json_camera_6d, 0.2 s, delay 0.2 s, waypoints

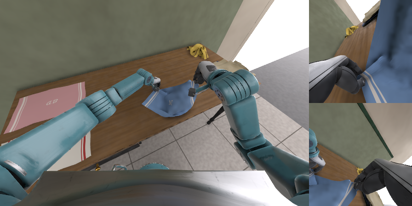R 188 -106 462, 3 18 98, 6 -98 18, 0, tips 15 38 124, 22 49 125, 4 46 124. L 9 -94 745, 0 57 82, -50 71 -50, 0, tips 17 -45 118, 21 -58 122, 4 -59 121. Base. Head 0 55. Camera 1369, 0 -57 -82
{"right": {"position": [0.188, -0.106, 0.462], "rotation": [-0.998, -0.051, 0.036, 0.057, -0.983, 0.175], "gripper": 0.000, "thumb": [0.015, 0.038, 0.124], "index": [0.022, 0.049, 0.125], "middle": [0.004, 0.046, 0.124]}, "left": {"position": [0.009, -0.094, 0.745], "rotation": [0.868, 0.407, -0.284, -0.497, 0.712, -0.497], "gripper": 0.000, "thumb": [0.017, -0.045, 0.118], "index": [0.021, -0.058, 0.122], "middle": [0.004, -0.059, 0.121]}, "base": [0.000, 0.000, 0.000], "head": [-0.001, 0.960]}

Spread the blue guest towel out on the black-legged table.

{"right": {"position": [0.188, -0.105, 0.462], "rotation": [-0.998, -0.052, 0.036, 0.057, -0.983, 0.175], "gripper": 0.000, "thumb": [0.020, 0.077, 0.104], "index": [0.018, 0.023, 0.111], "middle": [0.005, 0.036, 0.117]}, "left": {"position": [0.008, -0.091, 0.749], "rotation": [0.868, 0.407, -0.283, -0.496, 0.710, -0.500], "gripper": 0.000, "thumb": [0.019, -0.061, 0.110], "index": [0.020, -0.041, 0.116], "middle": [0.005, -0.053, 0.120]}, "base": [0.000, -0.001, 0.000], "head": [-0.001, 0.955]}
